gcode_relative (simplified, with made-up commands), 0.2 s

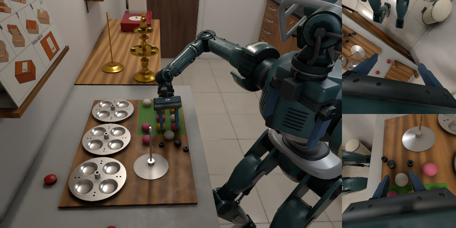R 359 -298 66, 17 65 -74, 96 -26 -1, 52. L 309 170 391, 0 0 -100, 0 100 0, 110. Base. Camera 740 453 729, -37 -72 -58, -90 44 3

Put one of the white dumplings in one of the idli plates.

T1 G91 G1 X0.5 Y1.2 Z-9.8
